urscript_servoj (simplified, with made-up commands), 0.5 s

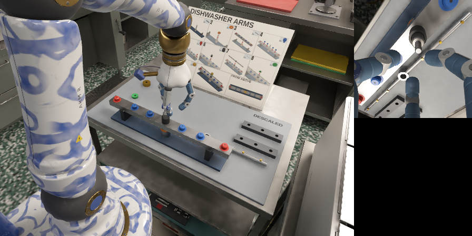R joints 1 4 2 117 0 60 -10, 410 4 144, -2 -1 -100, 98 19 -2, 33, tips 0 -25 146, 21 12 146, -22 12 146. Torso joints 518. Base. Camera -49 -270 598, 64 36 -68, 51 -86 3
servoj([0.0134, 0.0683, 0.0291, 2.0472, -0.0081, 1.0438, -0.1675])
rq_move(195)
set_thumb([0.000, -0.025, 0.146])
set_index([0.021, 0.012, 0.146])
set_middle([-0.022, 0.012, 0.146])
set_torso([0.518])
set_base([0.000, 0.000, 0.0000])

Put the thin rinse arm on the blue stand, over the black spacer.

servoj([0.1911, 0.3306, 0.0075, 1.8432, -0.0322, 1.0861, -1.0795])
rq_move(189)
set_thumb([0.000, -0.026, 0.146])
set_index([0.022, 0.013, 0.146])
set_middle([-0.023, 0.012, 0.146])
set_base([0.000, 0.000, -0.0003])
